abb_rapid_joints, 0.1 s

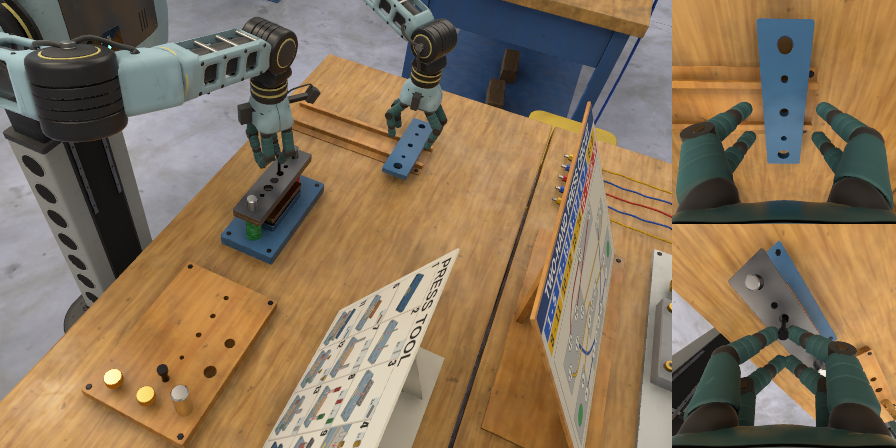R joints 105 16 -105 101 -77 77 -63, 407 8 148, -1 0 -100, 81 -58 -1, 7, tips 19 -12 130, 19 11 130, -19 7 130, -19 -4 131. L joints 90 40 -107 61 -82 74 21, 587 314 63, 0 0 -100, 100 1 0, 66, tips 19 41 131, 19 -41 131, -19 -41 131, -19 41 131. Torso joints 743. Camera 791 -629 803, -24 62 -74, 90 43 7
T_ROB_R: MoveAbsJ [104.5,15.6,-105.0,100.5,-77.5,76.9,-63.0], vmax, fine, tool0;
T_ROB_R: g_MoveTo 7.0;
T_ROB_R: Set_thumb [18.6,-12.2,130.3];
T_ROB_R: Set_index [18.6,10.9,130.5];
T_ROB_R: Set_middle [-18.6,7.1,130.4];
T_ROB_R: Set_ring [-18.6,-4.2,130.6];
T_ROB_L: MoveAbsJ [89.8,39.6,-107.4,61.4,-81.8,74.4,21.1], vmax, fine, tool0;
T_ROB_L: g_MoveTo 66.0;
T_ROB_L: Set_thumb [18.8,41.4,131.4];
T_ROB_L: Set_index [18.6,-40.9,130.9];
T_ROB_L: Set_middle [-18.6,-40.9,130.9];
T_ROB_L: Set_ring [-18.6,40.9,130.9];
Set_torso [743.4];

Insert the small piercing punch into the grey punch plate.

T_ROB_R: MoveAbsJ [103.7,15.3,-105.7,100.3,-78.6,75.8,-62.8], vmax, fine, tool0;
T_ROB_R: g_MoveTo 0.0;
T_ROB_R: Set_thumb [18.6,-5.9,127.9];
T_ROB_R: Set_index [18.6,0.0,126.0];
T_ROB_R: Set_middle [-18.6,-4.3,125.2];
T_ROB_R: Set_ring [-18.6,6.7,125.4];
T_ROB_L: MoveAbsJ [89.7,39.6,-107.3,61.4,-81.8,74.4,21.1], vmax, fine, tool0;
T_ROB_L: g_MoveTo 66.3;
T_ROB_L: Set_index [18.6,-41.8,130.9];
T_ROB_L: Set_middle [-18.6,-41.8,130.9];
T_ROB_L: Set_ring [-18.6,40.8,130.9];
